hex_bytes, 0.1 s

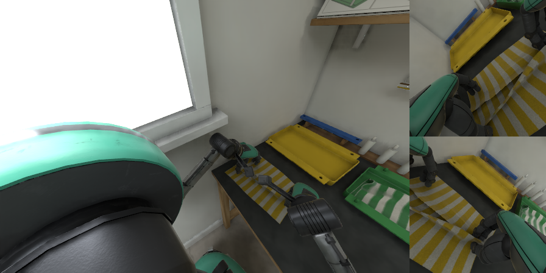R 210 499 195, -8 99 11, 73 -1 68, 0, tips 16 42 123, 23 56 125, 6 56 125, -10 44 56, -22 42 51. L 107 487 341, -2 100 8, -88 3 -47, 70, tips 15 -4 125, 24 -89 125, 6 -89 125, -10 -40 66, -21 -40 59. Base. Head 50 35. Camera 515, -9 66 75, 99 14 0

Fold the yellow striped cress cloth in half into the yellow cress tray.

800800800800800800FFF80080080080080080080080080080080080080080080080180381F800800800450800800800800800800800800800800800800800800800800800800800800
